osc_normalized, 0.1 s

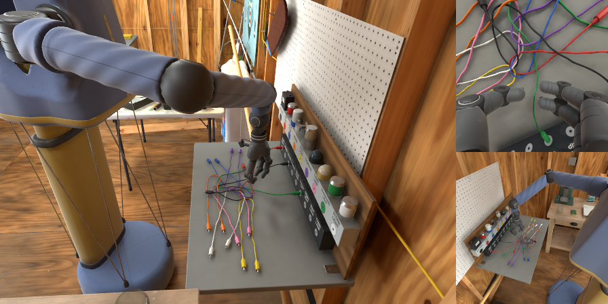R 751 -8 86, 5 -6 -100, 35 94 -4, 21, tips 0 -23 159, 15 21 160, -15 21 160. Base. Camera 874 -969 837, -21 81 -54, 97 26 1

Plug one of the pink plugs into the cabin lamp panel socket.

[-0.010, -0.179, -0.016, -0.008, 0.004, -0.104, 0.72, 0.000, 0.000, 0.000, 0.000, 0.000, 0.000, 0.000, 0.000, 0.000, 0.000, 0.000, 0.000]
